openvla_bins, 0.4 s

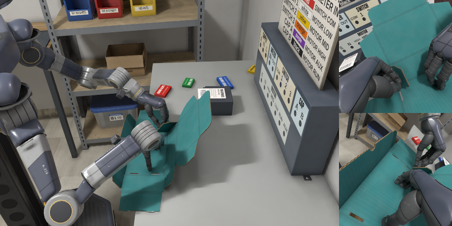R -68 158 1111, 6 79 61, 1 -62 79, 85, tips 14 -4 124, 20 94 125, 3 96 124, -12 96 122, -28 95 107. L -37 46 1201, 24 93 30, -96 17 24, 0, tips 15 -43 124, 21 -54 125, 4 -50 125, -13 -51 122, -28 -53 109. Base. Camera 1614, -4 -79 -61

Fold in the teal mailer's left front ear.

128 128 128 128 128 128 185 128 128 128 128 128 128 128 128 128 128 128 128 128 128 128 93 101 174 116 123 134 2 128 128 128 128 128 128 128 128 128 128 128 128 128 128 128 128 128 128
